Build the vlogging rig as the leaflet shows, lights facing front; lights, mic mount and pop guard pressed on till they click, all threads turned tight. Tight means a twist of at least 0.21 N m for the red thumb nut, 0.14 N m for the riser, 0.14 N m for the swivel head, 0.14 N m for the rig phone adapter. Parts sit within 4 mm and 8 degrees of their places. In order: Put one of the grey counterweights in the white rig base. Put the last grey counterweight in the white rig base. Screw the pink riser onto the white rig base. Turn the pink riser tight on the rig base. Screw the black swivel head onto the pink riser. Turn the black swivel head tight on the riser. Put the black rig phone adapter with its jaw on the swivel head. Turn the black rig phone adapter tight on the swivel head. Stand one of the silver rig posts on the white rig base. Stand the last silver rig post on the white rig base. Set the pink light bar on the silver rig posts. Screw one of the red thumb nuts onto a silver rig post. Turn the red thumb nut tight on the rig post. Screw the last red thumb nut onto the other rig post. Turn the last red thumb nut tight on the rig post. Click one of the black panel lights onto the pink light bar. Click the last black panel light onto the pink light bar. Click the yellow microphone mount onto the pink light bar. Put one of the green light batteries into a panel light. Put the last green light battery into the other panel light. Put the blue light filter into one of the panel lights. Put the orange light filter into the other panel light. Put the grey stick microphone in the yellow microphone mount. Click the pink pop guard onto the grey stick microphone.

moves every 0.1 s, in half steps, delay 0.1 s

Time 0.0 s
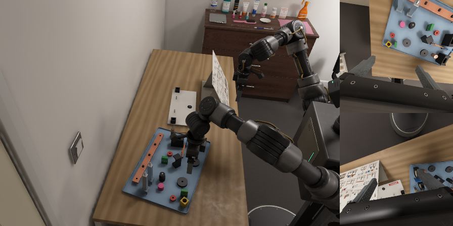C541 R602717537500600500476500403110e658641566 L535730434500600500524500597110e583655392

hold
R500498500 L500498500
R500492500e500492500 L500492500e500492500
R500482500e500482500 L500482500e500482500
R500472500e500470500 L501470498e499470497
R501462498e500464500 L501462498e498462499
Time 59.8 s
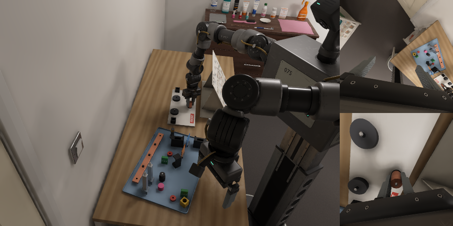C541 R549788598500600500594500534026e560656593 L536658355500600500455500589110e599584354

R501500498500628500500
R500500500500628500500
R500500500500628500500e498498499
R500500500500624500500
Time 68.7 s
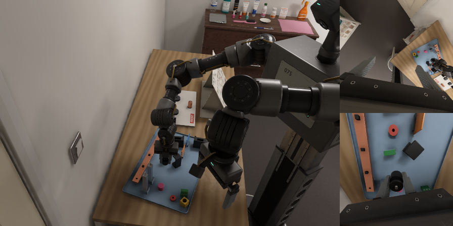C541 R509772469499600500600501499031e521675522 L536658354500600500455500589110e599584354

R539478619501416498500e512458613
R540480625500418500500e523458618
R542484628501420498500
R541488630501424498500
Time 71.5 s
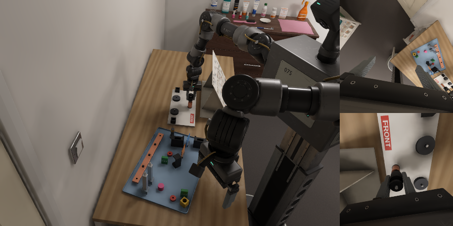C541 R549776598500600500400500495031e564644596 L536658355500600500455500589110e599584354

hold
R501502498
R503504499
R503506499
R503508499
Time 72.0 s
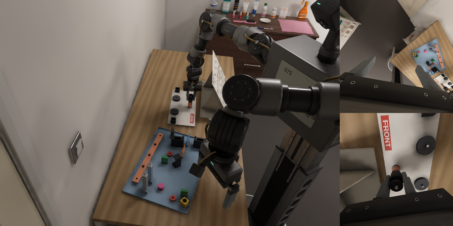C541 R549776598500600500400500496031e563645596 L536658355500600500455500589110e599584354

R501510498
R500510500
R500508500
R500498500
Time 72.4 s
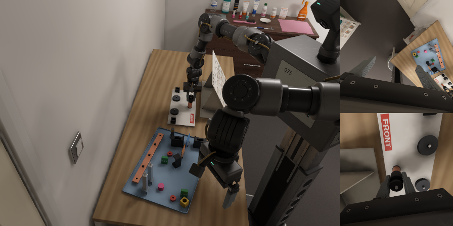C541 R549778598500600500400500495031e562647596 L536658355500600500455500589110e599584354

hold
hold
hold
hold
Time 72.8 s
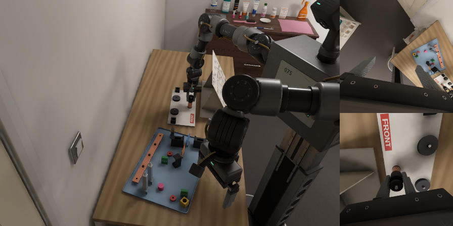C541 R549778598500600500400500495031e562646596 L536658355500600500455500589110e599584354

hold
R502498501500548500500
R502500501500596500500
R502500501500624500500
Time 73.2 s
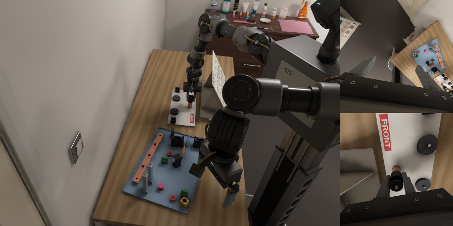C541 R549778598500600500400500505031e562647596 L536658355500600500455500589110e599584354

R502500501500628500500
R502500501500628500500
R502500501500626500500
R502500501500626500500
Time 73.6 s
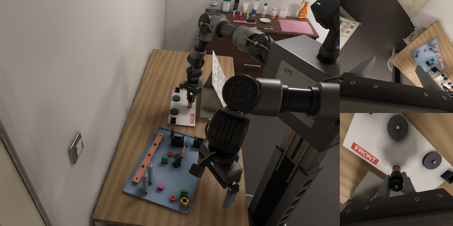C541 R549778598500600500438500578031e563647596 L536658354500600500455500589110e599584354

R502498501500630500500
R502498501502630501500
R502498501500628500500
R502498501500628500500
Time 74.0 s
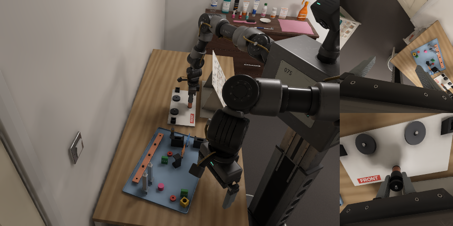C541 R549778598500600500519500598031e563647596 L536658355500600500455500589110e599584354

R502500501502628501500
R502500501502628501500
R502500501500628500500
R502500501500628500500
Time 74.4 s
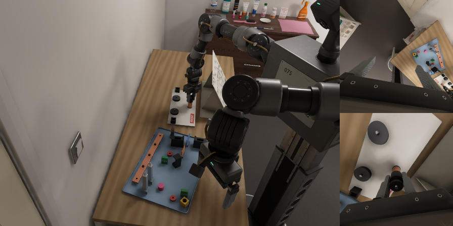C541 R549778598500600500587500550031e563647596 L536658354500600500455500589110e599584354

R502500501500628500500
R502500501500628500500
R502500501500628500500
R502500501500628500500
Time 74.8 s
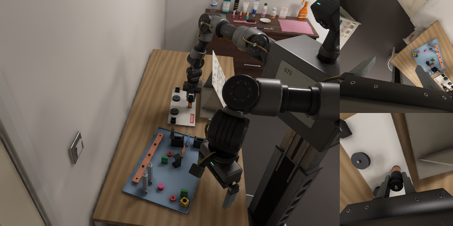C541 R549778598500600500594500466031e563647596 L536658354500600500455500589110e599584354

R502500501500628500500
R500500500500628500500
R500500500500628500500
R500500500500628500500
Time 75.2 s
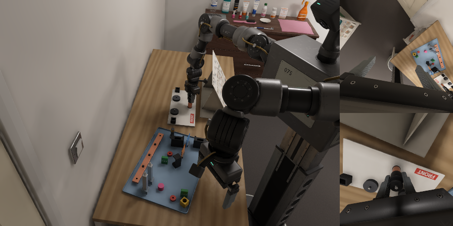C541 R549778598500600500535500406031e563647596 L536658354500600500455500589110e599584354

R500498500500626500500
R500498500500628500500
R500498500500620500500
R502498501500582500500
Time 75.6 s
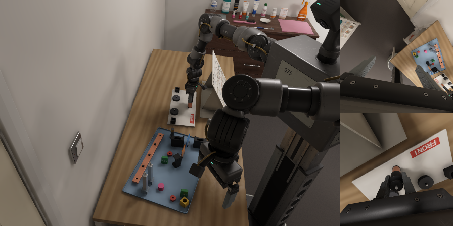C541 R549778598500600500452500412031e563647596 L536658355500600500455500589110e599584354

hold
hold
hold
R500500500500500500511
hold
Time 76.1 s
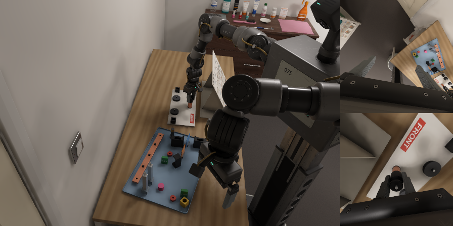C541 R549778598500600500424500435031e563647596 L536658355500600500455500589110e599584354

hold
hold
R500500500500492500500
R501500498500452500500
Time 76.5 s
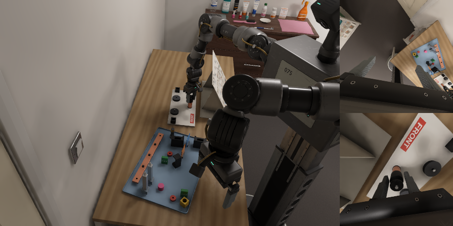C541 R549778598500600500424500435042e563647596 L536658355500600500455500589110e599584354

R501498498502408501500
R501498498502380501500
R500498500500374500500
R500500500500372500500
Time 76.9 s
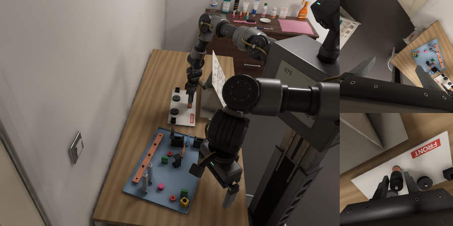C541 R550778598500600500475500403042e563647596 L536658355500600500455500589110e599584354

R500500500500370500500
R500500500500372500500
R500500500501372498500
R500500500501372498500
